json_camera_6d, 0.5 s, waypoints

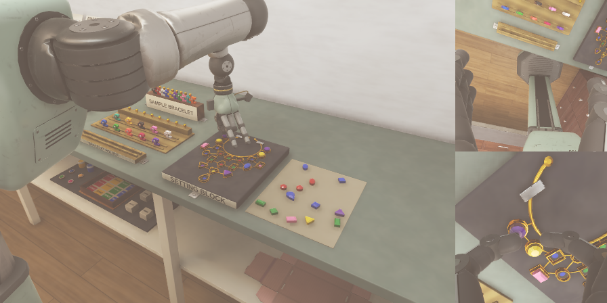R -3 -53 1126, 7 89 45, 45 37 -81, 18, tips 0 -19 129, 23 101 131, 0 17 131, -23 102 129. L -374 -462 937, 1 85 52, 94 16 -29, 126, tips 0 76 145, 23 -74 147, 0 -74 147, -23 -74 147. Base. Camera 589, -1 -85 -53
{"right": {"position": [-0.003, -0.053, 1.126], "rotation": [0.892, -0.254, 0.373, 0.446, 0.373, -0.814], "gripper": 0.018, "thumb": [0.000, -0.019, 0.129], "index": [0.023, 0.101, 0.131], "middle": [0.000, 0.017, 0.131], "ring": [-0.023, 0.102, 0.129]}, "left": {"position": [-0.374, -0.462, 0.937], "rotation": [0.334, -0.497, 0.801, 0.943, 0.165, -0.290], "gripper": 0.126, "thumb": [0.000, 0.076, 0.145], "index": [0.023, -0.074, 0.147], "middle": [0.000, -0.074, 0.147], "ring": [-0.023, -0.074, 0.147]}, "base": [0.000, 0.000, 0.000]}

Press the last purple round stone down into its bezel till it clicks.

{"right": {"position": [-0.001, -0.037, 1.133], "rotation": [0.892, -0.250, 0.376, 0.447, 0.367, -0.816], "gripper": 0.018, "thumb": [0.000, -0.019, 0.129], "index": [0.023, 0.103, 0.129], "middle": [0.000, 0.017, 0.131], "ring": [-0.023, 0.103, 0.129]}, "left": {"position": [-0.374, -0.462, 0.936], "rotation": [0.334, -0.499, 0.800, 0.943, 0.165, -0.290], "gripper": 0.126, "thumb": [0.000, 0.076, 0.145], "index": [0.023, -0.074, 0.147], "middle": [0.000, -0.074, 0.147], "ring": [-0.023, -0.074, 0.147]}, "base": [0.000, 0.000, 0.000]}
